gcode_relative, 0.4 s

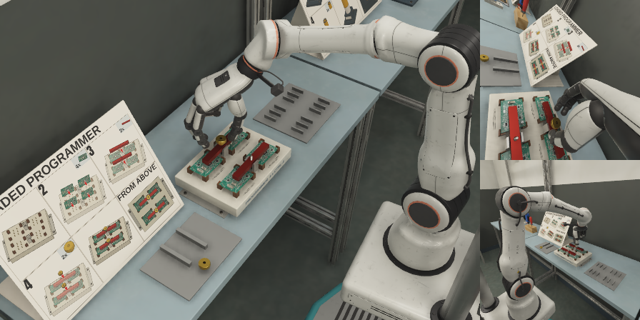R 594 37 97, 1 1 -100, 77 64 2, 47, tips 21 32 176, 34 100 178, 9 101 178, -14 57 94, -30 55 84. Base. Camera 20 961 1121, 34 -61 -71, -88 -48 0

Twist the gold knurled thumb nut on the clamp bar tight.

G91 G1 X5.5 Y15.9 Z-0.3 A0.0 B0.0 C-0.5 S39.4
M100 (base) -0.3 -0.3 0.0
